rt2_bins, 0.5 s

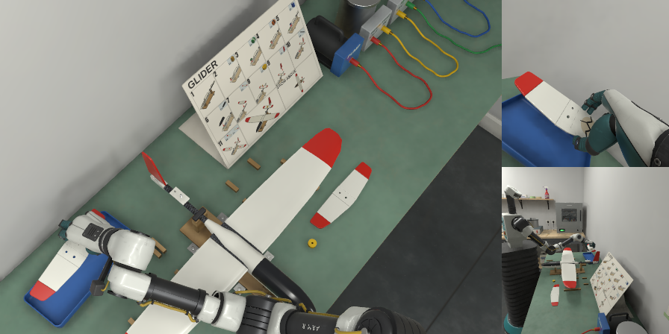R 670 -327 146, 31 -9 -95, 90 -28 33, 51, tips 15 14 124, 24 81 125, 7 80 125, -10 43 56, -22 42 51. Base. Camera 246 10 1441, 5 -43 -90, -98 -19 3

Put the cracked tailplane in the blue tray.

0 131 126 75 143 181 113 158 128 128 128 128 128 128 128 128 128 128 128 128 128 128 128 128 128 128
